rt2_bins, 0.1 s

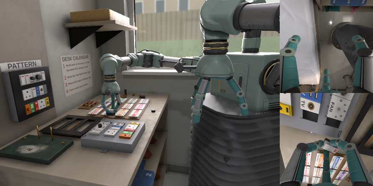R 585 -267 90, -1 0 -100, 71 -71 0, 21, tips 0 -16 146, 17 10 147, -18 10 146. L 360 221 228, 0 0 -100, 0 -100 0, 142, tips 0 82 147, 71 -41 147, -71 -41 147. Base. Camera 666 628 398, -24 -94 -24, -97 26 -3

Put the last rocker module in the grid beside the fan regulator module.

0 131 135 128 127 128 136 243 128 128 128 128 128 128 128 128 128 128 128 128 128 128 128 0 128 128 128 128 128 128 128 128 128 128 128 128
